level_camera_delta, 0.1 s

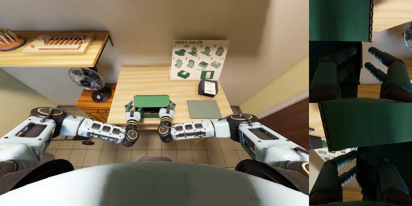R 78 553 349, 12 25 96, -98 -12 15, 0, tips 18 -11 130, 19 2 128, -19 6 130, -19 -8 127. L -120 550 331, -3 24 97, -100 1 -3, 23, tips 19 23 130, 19 -16 130, -19 -19 130, -19 17 129. Base. Head 0 58. Camera 1524, 0 85 53, 100 0 0

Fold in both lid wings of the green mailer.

R500500500500500500500t500517492i500481487m500477486r500512493 L497493465500510509527t500509501i500482501m500487500r500516502 B500500500
